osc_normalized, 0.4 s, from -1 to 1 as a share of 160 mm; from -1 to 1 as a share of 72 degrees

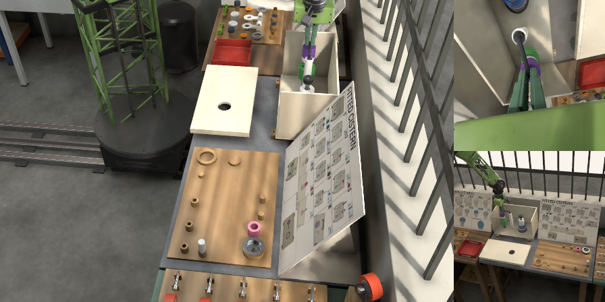R 803 240 988, 0 0 -100, -68 -74 0, 6. Base. Camera 1702 -682 1819, -58 39 -71, 58 82 -2

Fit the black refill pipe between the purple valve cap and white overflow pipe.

[0.001, 0.002, -0.090, 0.000, 0.000, 0.000, 1.00, 0.000, 0.000, 0.000]
